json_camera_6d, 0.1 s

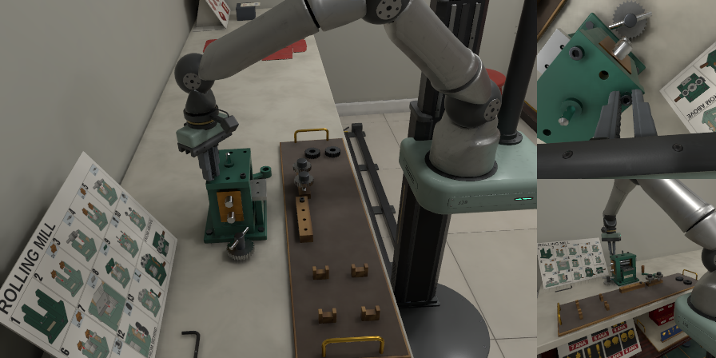R -125 -14 984, 6 83 56, -63 47 -62, 12. Base. Camera 718, -7 -83 -56
{"arm": {"position": [-0.125, -0.014, 0.984], "rotation": [0.771, 0.316, -0.552, -0.633, 0.467, -0.617], "gripper": 0.012}, "base": [0.000, 0.000, 0.000]}

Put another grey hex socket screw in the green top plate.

{"arm": {"position": [-0.124, -0.013, 0.985], "rotation": [0.704, 0.357, -0.614, -0.707, 0.433, -0.558], "gripper": 0.000}, "base": [0.000, 0.000, 0.000]}
